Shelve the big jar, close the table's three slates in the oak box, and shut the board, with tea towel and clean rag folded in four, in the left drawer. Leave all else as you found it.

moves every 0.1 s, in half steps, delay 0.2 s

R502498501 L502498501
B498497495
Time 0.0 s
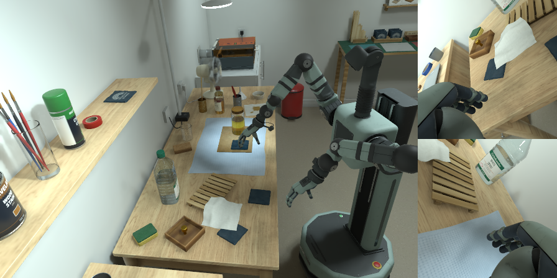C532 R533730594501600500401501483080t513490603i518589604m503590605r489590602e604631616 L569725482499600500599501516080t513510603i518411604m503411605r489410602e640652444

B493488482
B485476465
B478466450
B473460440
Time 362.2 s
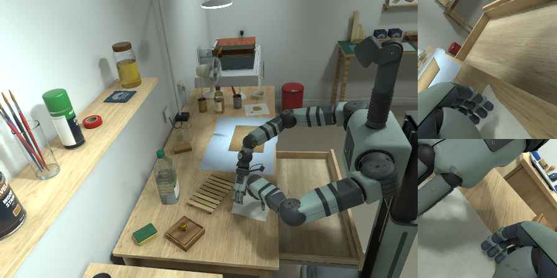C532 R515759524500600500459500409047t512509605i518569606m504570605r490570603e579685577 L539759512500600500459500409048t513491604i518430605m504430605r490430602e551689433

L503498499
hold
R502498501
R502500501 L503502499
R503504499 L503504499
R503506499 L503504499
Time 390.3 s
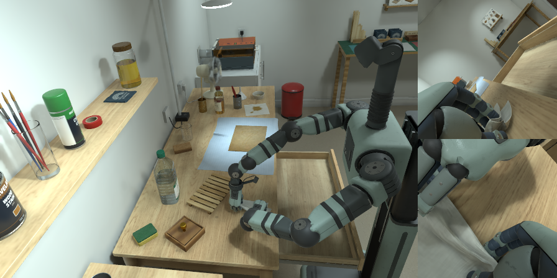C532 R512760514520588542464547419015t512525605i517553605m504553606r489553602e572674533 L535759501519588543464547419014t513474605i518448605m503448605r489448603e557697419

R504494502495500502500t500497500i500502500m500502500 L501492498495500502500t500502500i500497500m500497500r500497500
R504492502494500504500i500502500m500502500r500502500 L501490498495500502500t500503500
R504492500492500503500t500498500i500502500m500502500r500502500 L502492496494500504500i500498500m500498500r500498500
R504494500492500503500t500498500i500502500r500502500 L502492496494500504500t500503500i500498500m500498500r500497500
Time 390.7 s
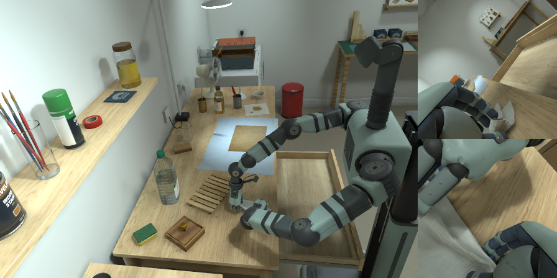C532 R511759514518590539463543418019t512523605i517555605m503555606r489556602e571671536 L535758500518590540464544418019t513476605i518445605m503445605r489445603e557696418

R504494500i500502500m500502500r500502500 Li500497500m500497500
R502492501496500503500t500498500i500502500r500502500 L502494501497500501500t500503500r500497500
R502492501494500504500t500498500i500502500m500502500r500502500 L501492498495500502500i500498500m500498500
R504490502491500505500t500498500m500502500r500502500 L501488498491500505500t500503500i500498500m500498500r500498500
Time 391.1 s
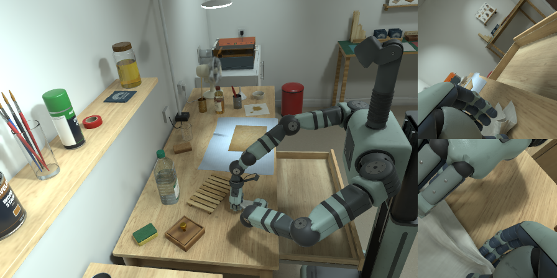C532 R511758513516592535463539416023t512522605i517558605m503557606r489558602e571669538 L535757499517591537463541416024t512479605i518442605m503442605r489442603e556694417

R504484500488500506500i500502500m500502500r500502500 L502484496488500506500i500498500m500498500r500498500
R504482502487500505500t500498500m500502500 L502482496486500506500t500503500i500497500m500497500r500498499
R504482500487500505500i500502500m500502500r500502500 L500480496486500506500r500498500
R503478504486500506500t501497500 L503480499487500505500t500503500i500497500m500498500r500497500
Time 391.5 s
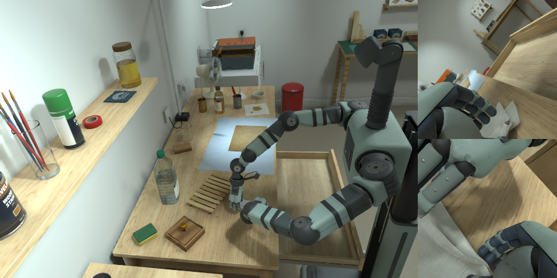C532 R511756513513595529461531413027t512520605i518560605m503560606r489560602e571665544 L534755498513594531462533414029t512482605i518440605m503440605r489439603e556691416

R505474507486500506500i500502500m500502500r500502500 L505476504487502505500t500501500m500498500
R508474511487500505500t500497500 L505474509486502506500t500503500i500498500m500497500r500497500
R509472513487500505500t500499500i500502500m500502500 L505474509486500506500t500501500i500498500
R507472512486500506500t500498500i500502500m500502500r500502500 L505474507486500506500t500503500i500498500m500498500r500498500
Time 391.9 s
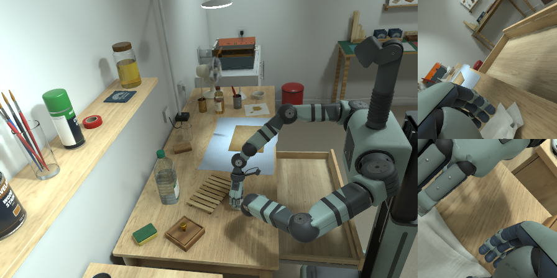C532 R511751513509598519460521411032t513517605i518562605m503562606r489562603e571660552 L534750498510597521460523411034t512484605i518437605m503437605r489436602e554686417

R508472511486500506500t500495500i500505500m500505500r500505500 L505474507488500506500t501506500i500495500m500495500r500495500
R506476510488500506500t500491500i500508500m500508500r500508500 L505478507488500506500t501508500i500493500m500493500r500493500
R505480507491500505500i500508500m500508500r500508500 L504484506491500505500
R505488504t500494500 L505490503495500502500t500504500
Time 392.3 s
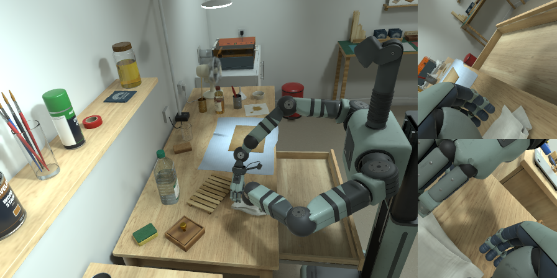C532 R512746515504600509459510409038t513514605i518565606m503565606r489565603e573655560 L534745499505599511459512409042t512488605i518433605m503433605r489433602e552682419

hold
R502498501 L502498501
hold
hold
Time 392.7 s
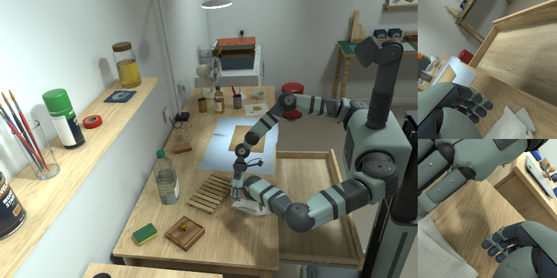C532 R513744516503600506459506409052t513507605i518572606m503572606r489572603e574654562 L535744500504600508459508409052t513493605i518429605m503428605r489428602e552681419

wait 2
R504500502 L504498502
hold
R503498504
hold
